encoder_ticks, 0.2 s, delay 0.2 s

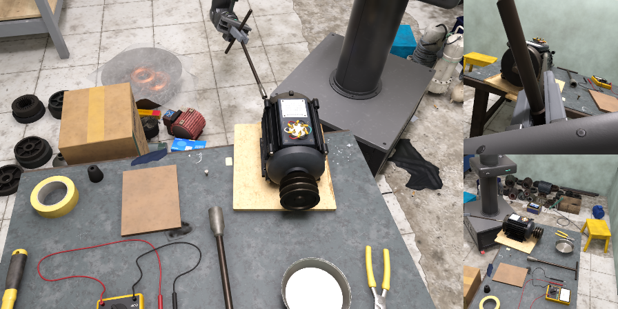R joints 76 96 5 78 50 101 -22, 337 -294 167, 56 81 18, 65 -57 50, 11. Camera 1180 293 871, -50 -38 -78, -59 81 -1
2909,3139,2108,2932,2618,3194,1792,11

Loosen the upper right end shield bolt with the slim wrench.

2906,3139,2112,2934,2620,3195,1793,0
